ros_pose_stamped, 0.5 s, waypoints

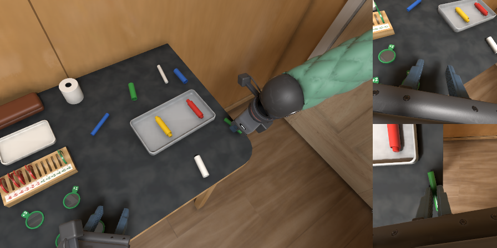R 518 -639 836, 24 -16 -96, -55 -84 0, 10. L 763 -333 879, 9 -76 -64, -99 -12 1, 43. Camera 632 -264 1419, 4 -51 -86, -98 -20 8
right_pose: {position: {x: 0.5184, y: -0.6394, z: 0.8358}, orientation: {x: 0.948, y: -0.282, z: 0.140, w: 0.042}}
right_gripper: {position: 0.0098}
left_pose: {position: {x: 0.7626, y: -0.3330, z: 0.8793}, orientation: {x: 0.679, y: -0.599, z: 0.315, w: 0.284}}
left_gripper: {position: 0.0431}

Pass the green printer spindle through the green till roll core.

right_pose: {position: {x: 0.5176, y: -0.6398, z: 0.8434}, orientation: {x: 0.948, y: -0.282, z: 0.141, w: 0.045}}
right_gripper: {position: 0.0000}
left_pose: {position: {x: 0.7633, y: -0.3350, z: 0.8796}, orientation: {x: 0.679, y: -0.599, z: 0.315, w: 0.284}}
